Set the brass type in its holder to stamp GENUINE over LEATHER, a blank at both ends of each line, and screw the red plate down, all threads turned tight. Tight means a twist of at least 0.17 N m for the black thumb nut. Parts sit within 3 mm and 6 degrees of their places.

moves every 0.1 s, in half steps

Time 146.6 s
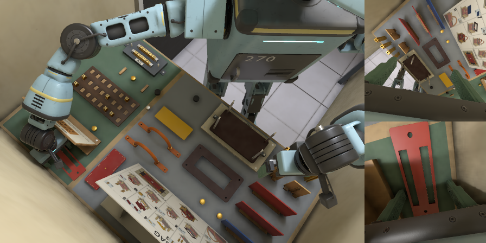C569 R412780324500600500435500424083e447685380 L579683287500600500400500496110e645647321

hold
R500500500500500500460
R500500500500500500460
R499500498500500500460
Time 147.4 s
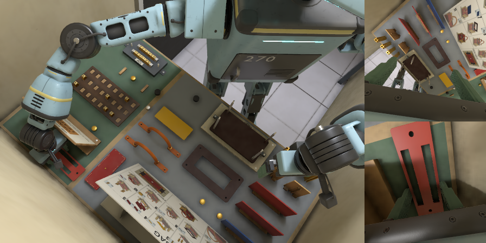C569 R412778323500600500435500424057e447685380 L579683287500600501400500496110e645647321

R496470498
R496466498
R498462497
R499456498
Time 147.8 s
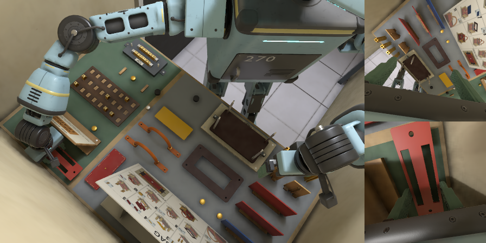C569 R411770323500600499435499424057e446681382 L579683287500600500400500496110e645647321

R500442500
R500428500502498499500
R500422500
R501422502
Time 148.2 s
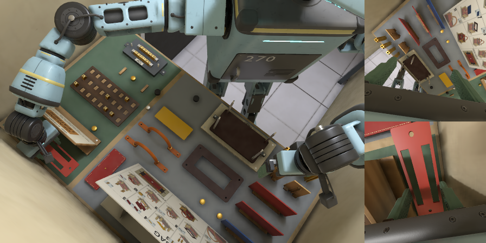C569 R411755323500600500436500423057e445675387 L579683287500600501400500496110e645647321

R501422502
R501422502
R500422500
R503426505
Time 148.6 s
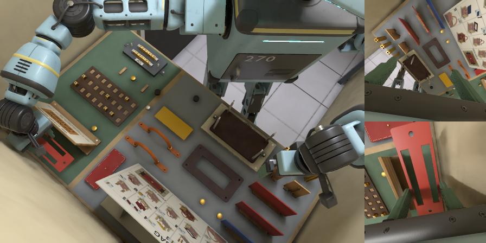C569 R411737323500600500435500424057e444671391 L579683287500600501400500496110e645647321

R523440521e499484539
R547458539
R567478554
R576494565
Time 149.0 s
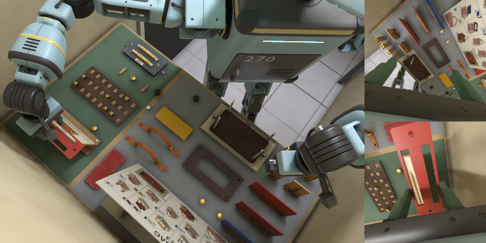C569 R423729332499600500435499424057e445665403 L579683287500600501400500496110e645647321

R581502569
R581504569
R583502568502500499500
R583502568e525474567
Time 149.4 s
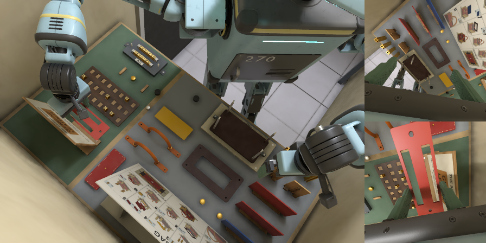C569 R440730347499600500435499424057e449657420 L579683287500600501400500496110e645647321

R579502566e527478563
R575502563e528478558
R558500548
R537500531
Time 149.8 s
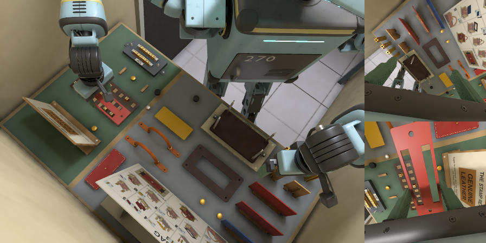C569 R455730359500600500435499424057e455652432 L579683287500600500400500496110e645647321

R516502513
hold
hold
hold
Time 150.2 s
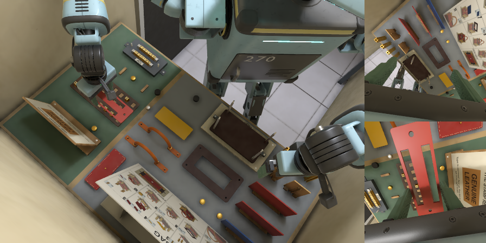C569 R456730360500600500435500424057e456652434 L579683287500600501400500496110e645647321

B500500499
B500502494
B500504483
B501506471
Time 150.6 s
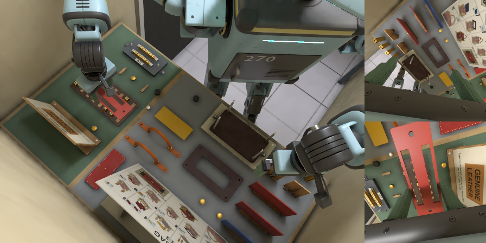C569 R455730365500600500433500426057e457652437 L576683287500600501400500500110e644647320

B502509460
B502512450
B502513441
R503498500 B502514434
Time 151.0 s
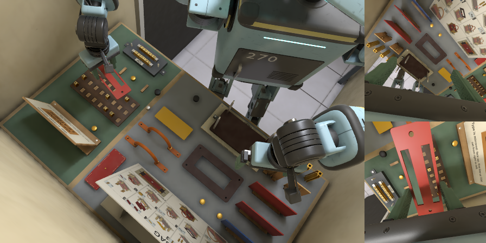C569 R456730386500600500422500438057e469652455 L563683290500600501401500516110e636647312

B502516429
B502517426
B503517425
B503517424
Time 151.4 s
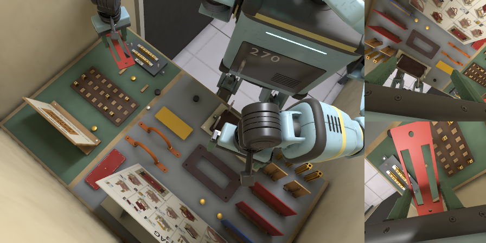C569 R464730416500600500409500458057e491651480 L546683298500600500408500538110e622647303

B503516427
B503515431
B502514438
B502512445
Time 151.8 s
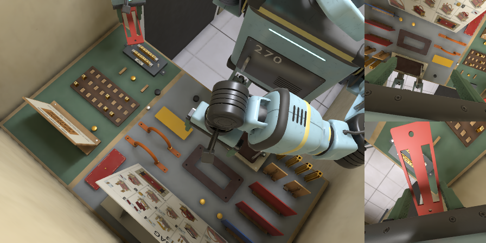C569 R476730441500600500403500477057e517651499 L532683309500600500417500556110e607647297

B501510455
B501508465
B501505476
B500503488
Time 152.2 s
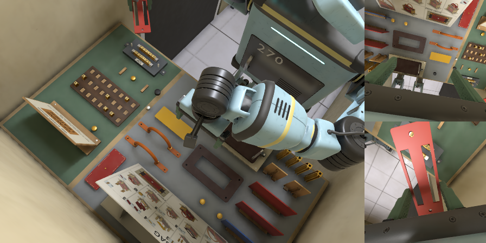C569 R483730451500600500401500487057e532651506 L526683314500600500423500564110e598647296

hold
hold
hold
hold
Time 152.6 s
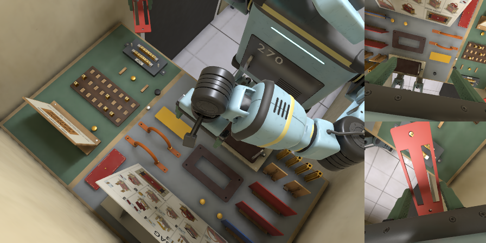C569 R483730451500600500401500486057e533651506 L526683314500600500423500564110e598647296

R500514494500492500500
R500530485500482500500
R500546477500474500500
R497556472500468500500
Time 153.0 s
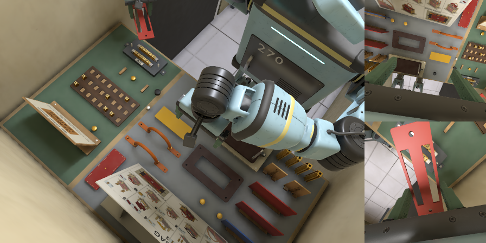C569 R483738448500600500404500471057e528653505 L526683314500600500423500564110e598647296

R497560470500466500500
R499560471499466502500
R499560471499466502500
R497558470500466500500
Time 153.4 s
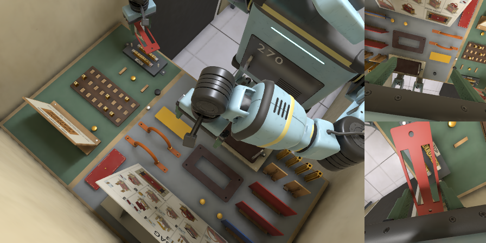C569 R483751441500600500415500447057e518657500 L526683314500600500423500564110e598647296

R497558470500466500500e457532476
R499558471500466500500
R499554471499466502500
R500550477499470502500
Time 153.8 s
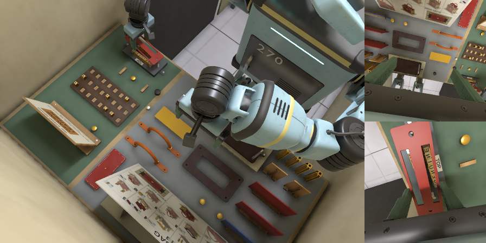C569 R483764435500600500432500427057e508664494 L526683314500600500423500564110e598647295

R500540485500482500500
R498528493
R501514498
R500504500
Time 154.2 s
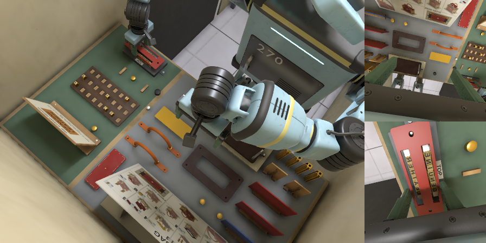C569 R483769434500600500436500424057e504667491 L526683314500600500423500564110e598647295

R500500500
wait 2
R501502498499498498500
R501504496497498497500
R503506497497498497500
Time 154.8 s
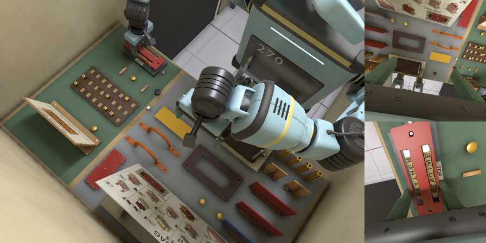C569 R483770433501600499436500423057e504667490 L526683314500600500423500564110e598648295

R502508499
R500508500
R500508500
R500510500
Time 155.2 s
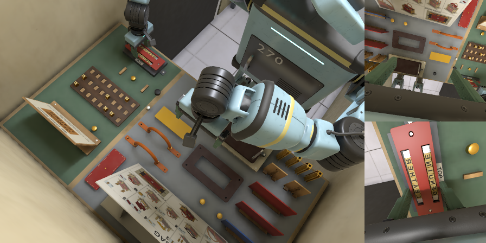C569 R483772433502600498437500423057e503668490 L526683314500600500423500564110e598648295

R500510500
R500510500
R500508500
hold
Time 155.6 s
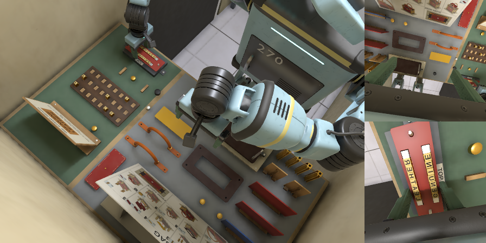C569 R483774433502600498437500423057e502669489 L526683314500600500423500564110e598648295

hold
R500502500500500500513
hold
hold
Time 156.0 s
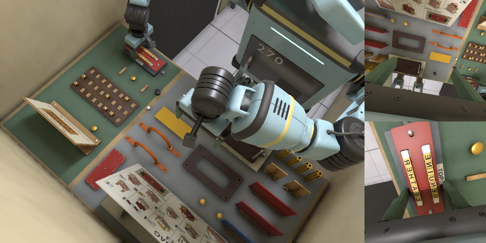C569 R483774433502600499437500423070e502669489 L526683314500600500423500564110e598648295

hold
hold
R500490500
R500476500
R504466491500492500500
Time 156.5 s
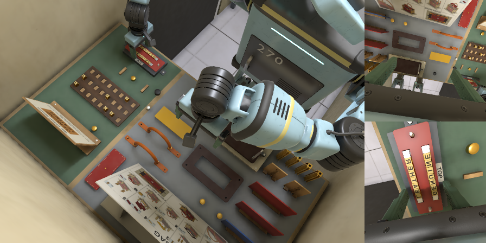C569 R483771433502600499437500422070e503668490 L526683314500600500423500564110e598648295

R511464474500482500474
R519474451500466500500
R527490429499450502500
R533500414501438502500
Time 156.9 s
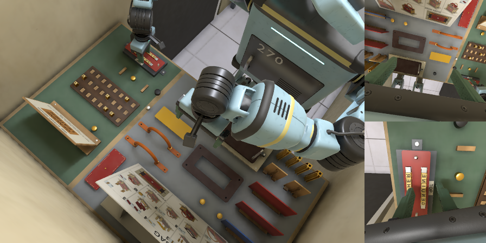C569 R488766420502600499464500407044e500670487 L526683314500600500423500564110e598648295

R537500408501434502500
R535500408499436502500
R535500408499434502500
R533500416499436502500e463540430
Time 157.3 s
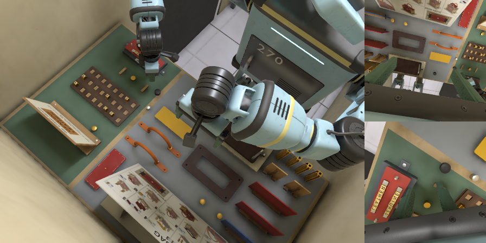C569 R496766400501600500514500401044e490681473 L526683314500600500423500564110e598648295

R528500427499440502500e470530434
R520510447499456502500e479524447
R514522469
R506526485
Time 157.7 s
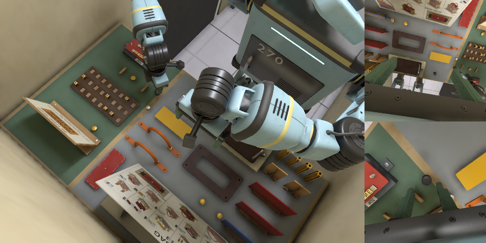C569 R500769390500600500539500408044e485687461 L526683314500600500423500564110e598648295

R502526494
R502520501
R500510500
hold
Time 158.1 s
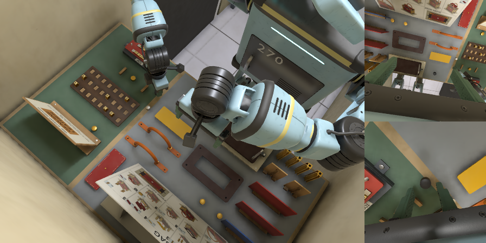C569 R500773389500600500538500408044e485689459 L526683314500600500423500564110e598647296

R500500500
hold
R502504501
R502512499
R502520499
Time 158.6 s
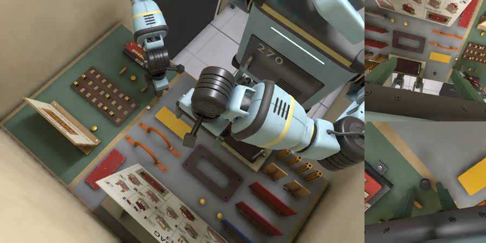C569 R500775389500600500538500408044e485689459 L526683314500600500423500564110e598647296

R502522499
R502522499
R500518500
R500512500
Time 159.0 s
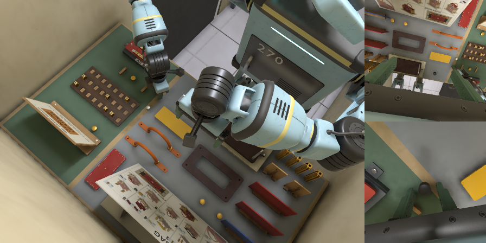C569 R500779389500600500538500408044e485691458 L526683314500600500423500564110e598647296

hold
hold
R500500500500500500460
R500500500500500500460
R500500500500500500460
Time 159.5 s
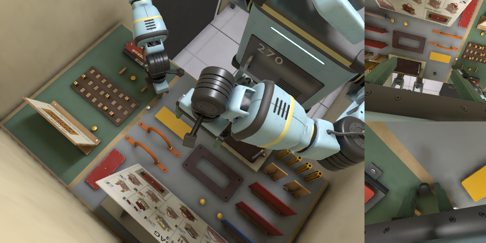C569 R500779389500600500538500408028e485692457 L526683314500600500423500564110e598647296

R500500500500500500472
hold
hold
R500496500
R499482502
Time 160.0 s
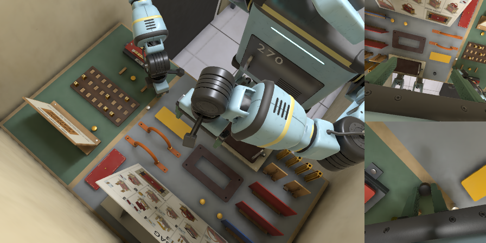C569 R501779389500600500538500408023e485692457 L526683314500600500423500564110e598647296

R499464502
R496448507
R491442518
R478460544
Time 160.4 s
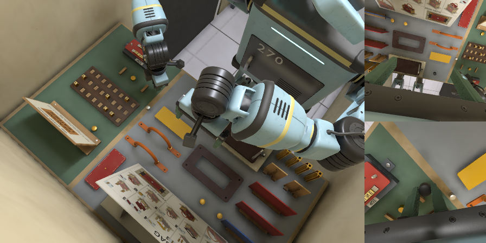C569 R499768392500600500538500408023e485687462 L526683314500600500423500564110e598647296

R463480569500498500500
R455494585
R451500592
R451502592
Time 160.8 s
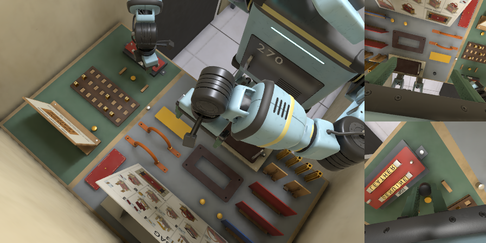C569 R489766411500600500539500408023e493677478 L526683314500600500423500564110e598647296

R451500592
R451500592
R451500592e542468544
R454500587500498500500
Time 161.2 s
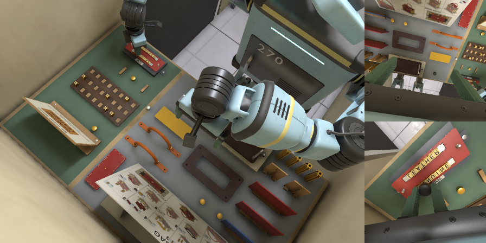C569 R478766432500600500539500408023e502668489 L526683314500600500423500564110e598648295

R459502576
R474508551
R487512526
R494508509
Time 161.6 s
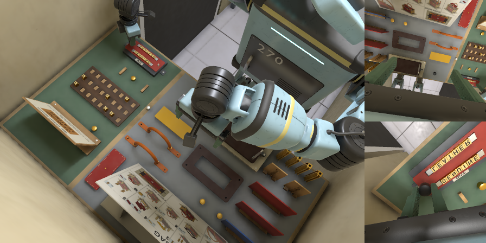C569 R473768442500600500540500408023e506665493 L526683314500600500423500564110e598648295

hold
hold
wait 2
R501504498
R501510496
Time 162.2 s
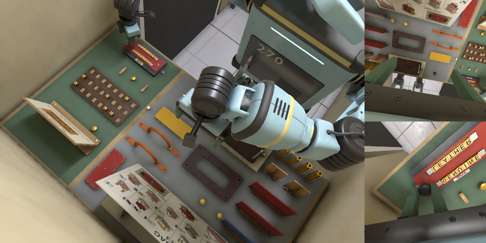C569 R473768441500600500540500408023e506665492 L526683314500600500423500564110e598648295

R501512496
R501512498
R500510500
R499514502
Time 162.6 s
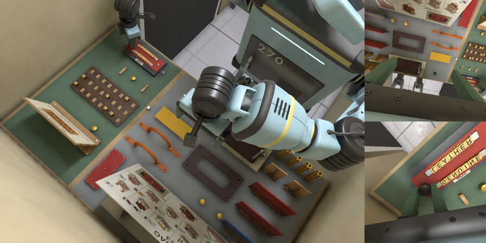C569 R473770441500600500540500408023e505666492 L527683314500600500423500564110e598647295

R499516502
R499516502500508500500
R499516502500546500500
R499516502499586498500
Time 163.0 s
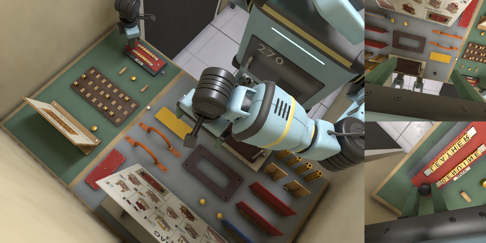C569 R473770441499600500526500403023e505666492 L527683314500600501423500564110e598648295

R499516502499604498500
R501516502499608498500e497510497
R501516502499608498500e498510499
R503516503499608496500e498508499
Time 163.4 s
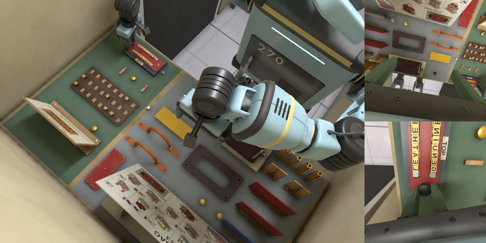C569 R473770441499600500449499414023e505667492 L527683314500600500423500564110e598647296

R503516503499608496500e497508497
R505516503501608496500e497506497
R505516503501608496500e497506497
R505516503499610496500e497506497
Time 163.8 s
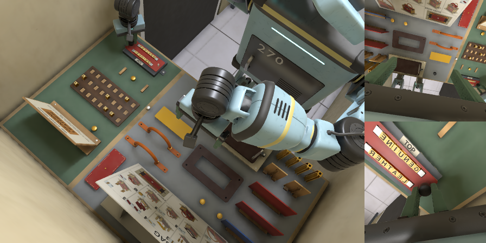C569 R473770441499600500403499478023e506667492 L526683314500600501423500564110e598648295

R505516503499610498500e497506497
R505516503499608498500e497506497
R506516502499606496500e497506497
R506516502499608496500e497508497
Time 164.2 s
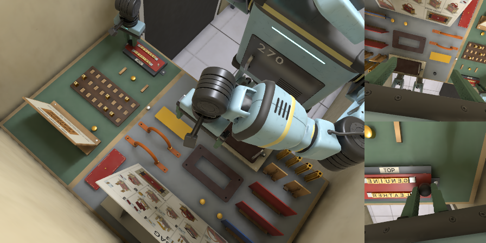C569 R473770441499600499417499555023e506667493 L527683314500600500423500564110e598648296

R506516502501610496500
R506514502499608496500
R506514500499608496500
R504514499499608496500
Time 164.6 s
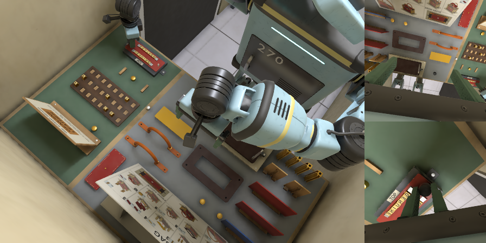C569 R474771441500600500484500599024e506668492 L526683314500600500423500564110e598648295

R501502498499608498500
R501502498499608498500e500508500
R501502498499606498500
R501502498499606498500
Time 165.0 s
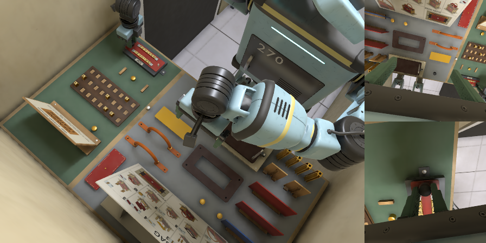C569 R474771441500600500561500579023e506669493 L526683314500600500423500564110e598647296

R501502498501608498500
R501502498501600498500
R501502498499560498500e503506503
R502502499500520500500
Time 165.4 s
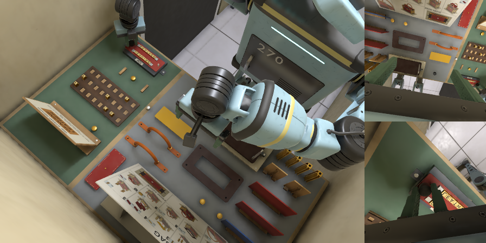C569 R473771441500600500597500525023e506669493 L526683314500600500423500564110e598647296

R502502499500504500500
hold
R500500500
hold
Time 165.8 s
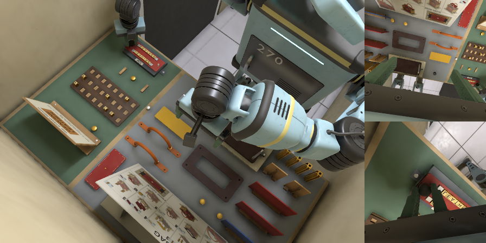C569 R473771441500600500597500523023e506669493 L526683314500600500423500564110e598648295

hold
hold
R500500500500500500510
hold
hold
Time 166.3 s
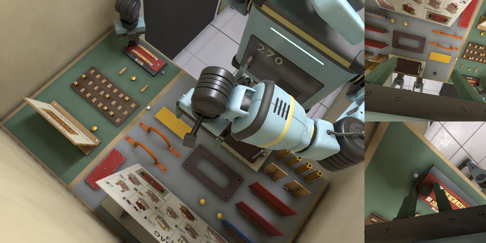C569 R473771441499600500597501523033e506669493 L526683314500600500423500564110e598648295

hold
R500500500500496500500
R502502501500466500500
R502502501500428500500
R502502499500406500500
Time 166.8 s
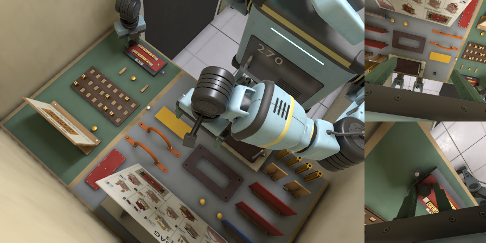C569 R474772441500600500588500548033e506669493 L526683314500600500423500564110e598648295

R500502500500398500500
R499500502499394502500
R499500502499392502500e503504503
R501500502501394502500
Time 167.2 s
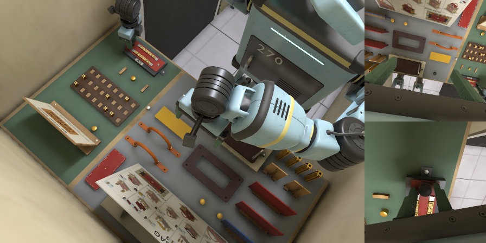C569 R474772441500600499526500596033e506669493 L526683314500600500423500564110e598648295

R499500502501394502500
R499500502500394500500
R500500500500394500500
R500500500499392502500
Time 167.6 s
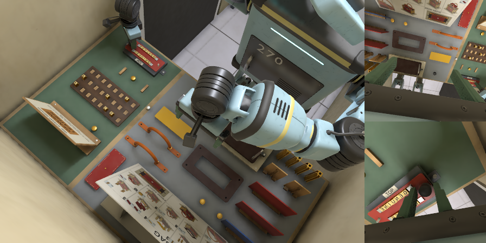C569 R474772442501600500448501586033e505668492 L526683314500600500423500564110e598648295

R498500499499394502500
R499500502501394502500e500502500
R498500499501394502500
R498500499499394502500
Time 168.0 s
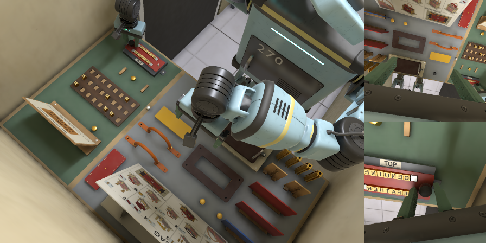C569 R473772441500600500402500521033e505668492 L526683314500600500423500564110e598647295

R499502502500394500500
R498500499499394502500
R498500499499392502500e499504498
R498500499499394502500
